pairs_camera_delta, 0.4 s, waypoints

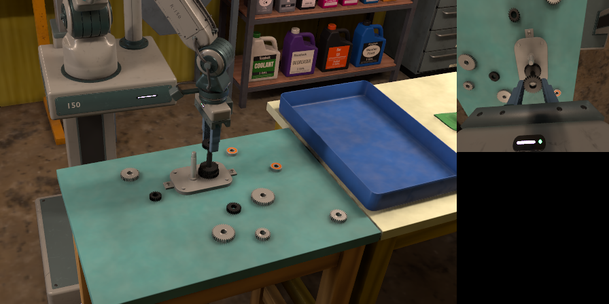R -43 -25 1347, -6 81 58, -38 -56 73, 36. Base. Camera 1676, 7 -81 -58

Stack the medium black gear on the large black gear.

position x=-2 y=+7 z=+4 rotation rx=+0.0 ry=+0.0 rz=-0.3 grip=-36 | base forward=+0 left=+0 turn_left=+0.0
